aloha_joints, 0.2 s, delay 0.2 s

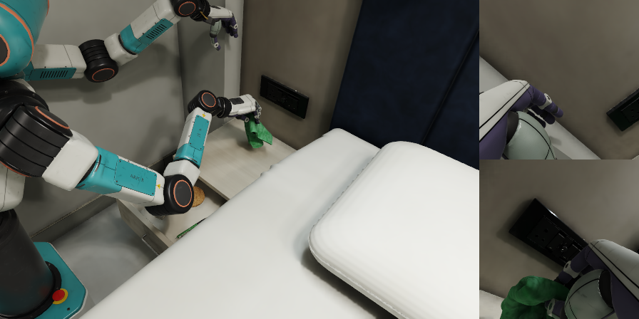R joints 60 14 -36 84 -24 -64 59, 809 -139 285, 47 -15 -87, 82 -27 50, 5, tips 15 37 122, 20 58 122, 4 57 124, -13 49 120, -28 51 106. L joints 91 1 -35 77 9 -88 34, 819 0 512, 26 0 -97, -97 0 -26, 60, tips 15 -10 122, 21 -85 123, 4 -85 123, -12 -86 120, -27 -87 105. Torso joints 37. Camera 28 -778 1035, 55 48 -69, 69 -73 4
[1.594, 0.023, -0.614, 1.340, 0.160, -1.528, 0.590, 0.65, 0.015, -0.010, 0.122, 0.021, -0.085, 0.123, 0.004, -0.085, 0.123, -0.012, -0.086, 0.120, -0.027, -0.087, 0.105, 1.052, 0.238, -0.634, 1.463, -0.411, -1.119, 1.025, 0.05, 0.015, 0.037, 0.122, 0.020, 0.058, 0.122, 0.004, 0.057, 0.124, -0.013, 0.049, 0.120, -0.028, 0.051, 0.106, 0.037]

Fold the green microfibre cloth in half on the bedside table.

[1.594, 0.023, -0.614, 1.340, 0.160, -1.528, 0.590, 0.65, 0.015, -0.009, 0.122, 0.021, -0.085, 0.123, 0.004, -0.085, 0.123, -0.013, -0.086, 0.120, -0.028, -0.086, 0.105, 1.051, 0.238, -0.634, 1.465, -0.412, -1.119, 1.026, 0.00, 0.016, 0.050, 0.117, 0.020, 0.049, 0.119, 0.004, 0.051, 0.121, -0.013, 0.048, 0.119, -0.028, 0.051, 0.107, 0.037]
